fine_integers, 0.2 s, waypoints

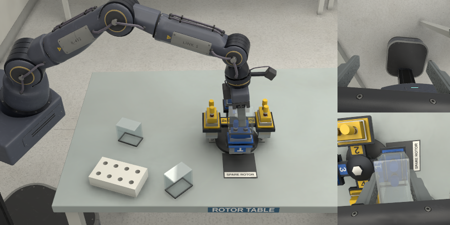R 240 -803 172, 5 -11 -99, -91 -42 0, 45. L 434 185 362, 0 0 -100, 0 -100 0, 110. Base. Camera -719 -1106 1015, 67 38 -64, 45 -89 -5
23979,-80290,17187,25868,-16597,1468,4510,43404,18549,36225,-31402,-1,35,11000,0,0,0

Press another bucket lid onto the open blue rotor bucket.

24014,-80305,16559,25914,-16469,1574,3410,43404,18561,36225,-31413,-1,18,11000,9,-12,-3
